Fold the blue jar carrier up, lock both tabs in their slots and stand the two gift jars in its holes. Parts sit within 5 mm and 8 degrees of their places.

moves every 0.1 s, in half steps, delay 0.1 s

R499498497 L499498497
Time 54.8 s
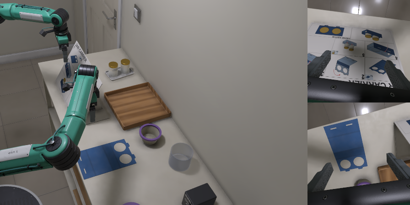C542 R454764513500600500461500592110e445721420 L406756606499600500461500592110e316714628

R499496497 L499496497
R499490497e501494503 L499490497e504492500
R497482496e501484503 L497480496e504482500
R497472496e501476503 L497470496e504472500
R497466496e503470504 L497464496e504466500
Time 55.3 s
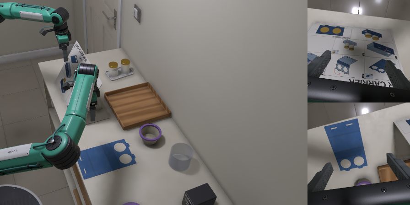C542 R454762513500600499461501592110e445719420 L406755606499600500461500592110e316712628

R499458497e503462504 L499456497e505458498
R499450497e500456504 L499450497e505454498
R499442497e500454504 L499442497e506454496
R498448499e500456504 L497448496e505456498
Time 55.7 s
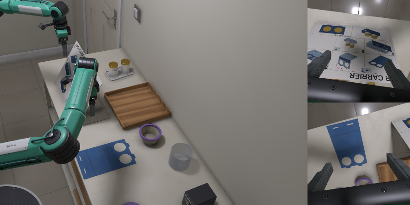C542 R454754513500600499461501592110e445711420 L406746606499600500461500592110e316704628

R498456499e501460503 L497456496e504458500
R499456497e501460503 L498456499e505458498
R499456497e501462503 L498456499e507458499
R497460496e501462503 L499458497e506458501
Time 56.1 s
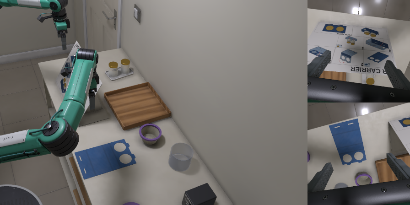C542 R454744513500600500461501592110e445702421 L406736606499600500461500592110e316695628

R497458496e503460504 L497456496e506458501
R499454497e501458503 L497454496e505456498
R499454497e501460503 L497454496e505456498
R497458496e501460503 L499456497e507458499
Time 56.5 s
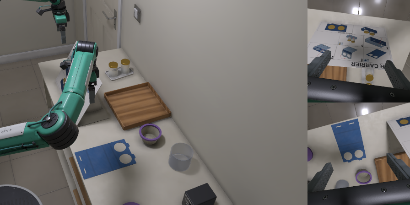C542 R454735513500600499461501592110e445693420 L406727606499600500461500592110e316686628

R497456496e501460503 L499454497e507458499
R499456497e501460503 L499456497e507458499
R499456497e503462504 L497456496e505458498
R499458497e503462504 L497458496e506458501
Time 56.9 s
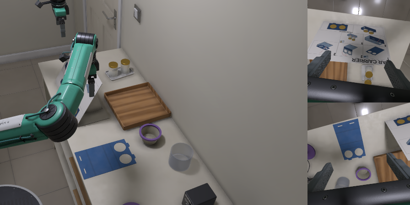C542 R454726513500600500461500592110e445684420 L406718606499600500461500592110e316677628

R497456496e503458504 L499456497e507456499
R497454496e501456503 L499454497e507454499
R499452497e500458504 L497452496e505454498
R499456497e502460505 L497454496e505458498
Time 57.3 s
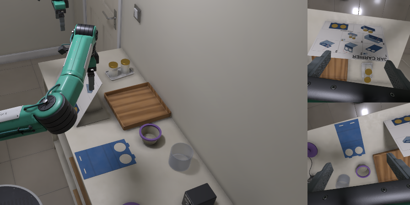C542 R454717513500600499461501592110e445675420 L406710607499600500461500592110e316668628

R496458498e503462504 L497456496e507460499
R497458496e501460503 L499456497e507458499
R499458497e501460503 L499458497e507458499
R499456497e501460503 L497456496e507458499
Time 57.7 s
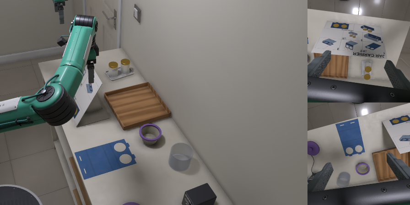C542 R454708513500600499461501592110e445666420 L406700606499600500461500592110e316659628

R497456496e503460504 L497456496e507458499
R497454496e503460504 L497454496e507456499
R497456496e503460504 L499456497e507456499
R499456497e503460504 L499456497e507456499
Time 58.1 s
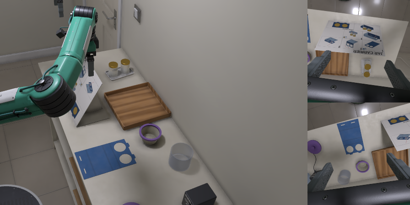C542 R454699513500600499461501592110e445657420 L406692606499600500461500592110e316650628

R499462497e503460504 L499460497e506456501
R499468497e504464502 L497466496e504460500
R497478496e502476501 L497478496e504472500
R497486496e501488503 L497486496
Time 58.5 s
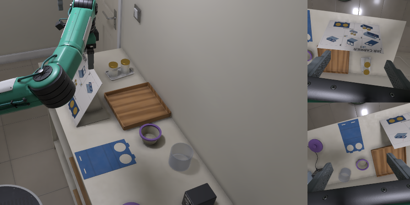C542 R454691513500600500461500592110e445649420 L406684607499600500461500592110e316642628

hold
hold
hold
hold
hold
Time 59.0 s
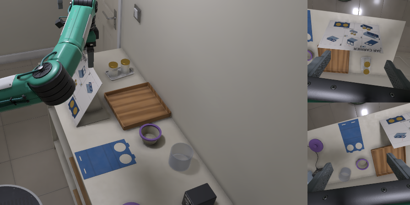C542 R454690513500600500461500592110e445647420 L406683607499600500461500592110e315640628

B501501495
B504503483
B507507468
B510509455
B512511443
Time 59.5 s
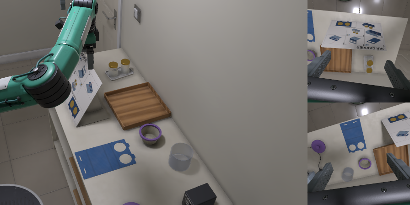C542 R456690506500600500467501594110e442647413 L414682603499600500466500594110e329640631

B514513434
B516515428
B517515424
B517514423
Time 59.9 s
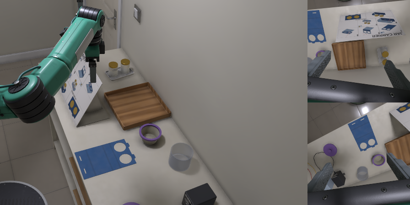C542 R464690486500600499486501599110e430647396 L441682589499600500485500599110e364640632

B516514425
B515513431
L496496496 B513512440
B510510452
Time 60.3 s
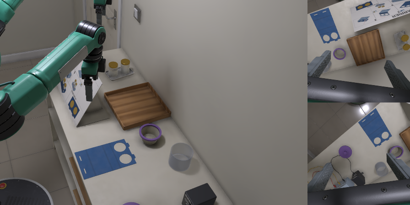C542 R466690464500600500504500600110e419647384 L463683570499600500504500600110e391640628

B507507464
B505504478
hold
hold
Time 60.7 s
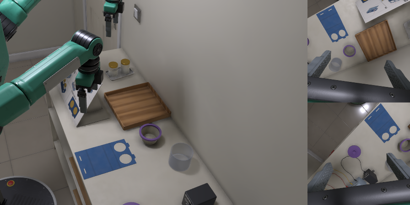C542 R466690452500600500515500599110e410647377 L474682557499600500515500599110e409640623

hold
hold
hold
hold
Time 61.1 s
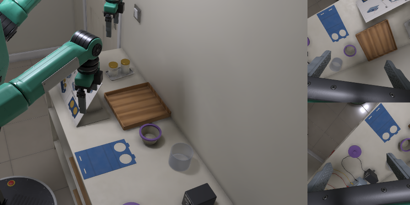C542 R466690452500600499515501599110e410647377 L474682557499600500515500599110e409640623

R496514500502504500460 L501514490500512500460
R492532505506508499460 L502534482500526500460
R489562509512516497460 L509564469500546500462
R487584513516522497460 L514588459500562500500e541526482
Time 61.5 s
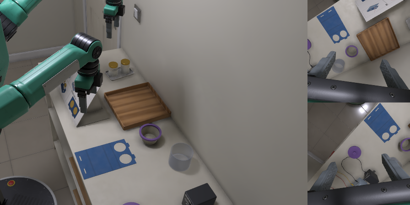C542 R465693452500600501518499598080e410649377 L475686555499600500524500597080e411641622

R485602515518526496460 L518606452500572500500e548532478
R485608517520526498465 L520612450500576498500e552538473
R486612519520526498500 L518616450500578498500e556544471
R484616520520528498500 L518620450500580498500e557546465
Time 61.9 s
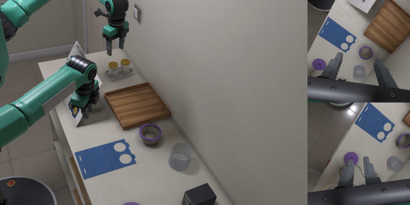C542 R463713456503599513534487593014e410659370 L479707546499600500567501575064e420648619

R484618520520528500500 L518622450500578498500e557550463
R484620520520526500500 L518626450500578498500e558556457
R486622519520526500500 L520628450500578500500e558558453
R483628518522526502500 L520632452500578500500e557564447
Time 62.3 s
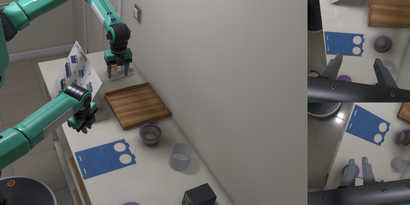C542 R460738460507596526552474582014e410673366 L483733536499600501596500527064e431658611

R485630517522526504500 L520634452498578498500e553568445
R486632519520524504500 L520638450498578498500e551574439
R486632519520524504500 L520640452500578498500e548578433
R486634519520524504500 L520642454500578498500e544586430
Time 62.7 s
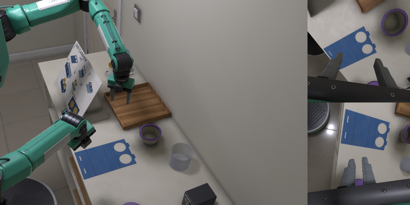C542 R457769465511591540568464564014e410694364 L488765525499600500593501464064e444675597

R485636517520524504500 L520644454500576498500e538592428
R487634517521522506500 L518642454500574498500
R487620515518520504500 L516626458500564498500e522584428
R491596511514516503500 L513600469500552498500
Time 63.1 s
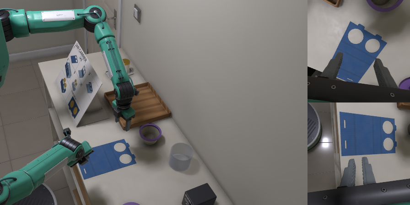C542 R455794469514586550577460549014e408709365 L491792516499600500565501424064e449690586

R495558507508510501500 L508560481500532498500
R496526502504504502500 L503526494500514498500
L502504498498504498500
R498500502
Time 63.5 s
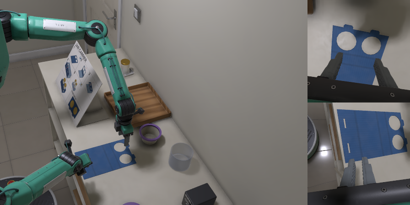C542 R454808470516582555582458539014e406720367 L493807511499600501544501410064e451700578

hold
hold
hold
hold
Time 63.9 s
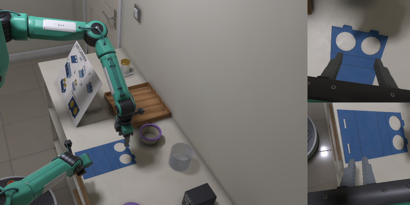C542 R454808470516582555582458539014e406720367 L493807511499600500543500410064e451700578

R496496500 L496496502
R494496501 L494494503
L496496500
hold
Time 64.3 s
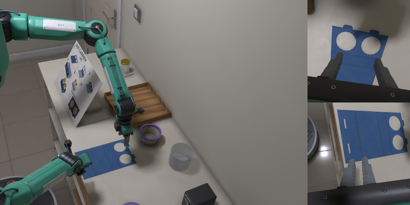C542 R453808470516582555582458539014e406720367 L493806511500600500543500410064e451699578

hold
hold
L498522500
L498548502
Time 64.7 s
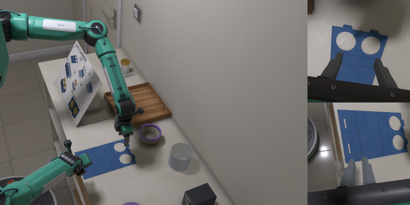C542 R453808470516582555582458539014e406720367 L493807511500600500543500410064e451700578

L496580502e499554468
L498596500500500498500
L496590500
L498568502
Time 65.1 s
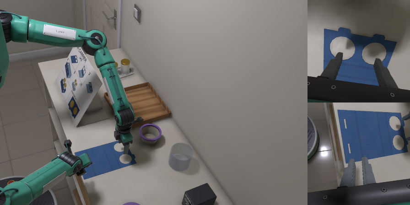C542 R453808470516582555582458539014e406720367 L493824511499600500543500410064e451709573

L498542502
L496526500
L498510500
L498506500500500500460
